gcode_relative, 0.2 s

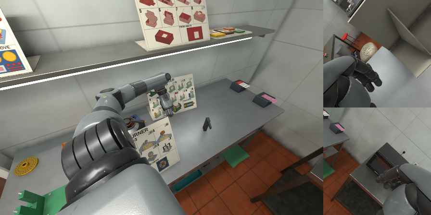R 511 -330 586, 0 0 -100, 100 0 0, 96, tips 17 -13 122, 29 106 123, 6 107 125, -18 107 121. L 468 528 173, 16 2 -99, 13 99 4, 47, tips 17 -15 124, 26 -78 125, 6 -79 125, -13 -40 66. Base. Head 54 43. Camera 99 68 768, 43 60 -68, 81 -58 0

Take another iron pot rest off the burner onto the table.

T2 G91 G1 X-42.9 Y18.8 Z0.3 A0.1 B1.2 C-9.3 S47.0
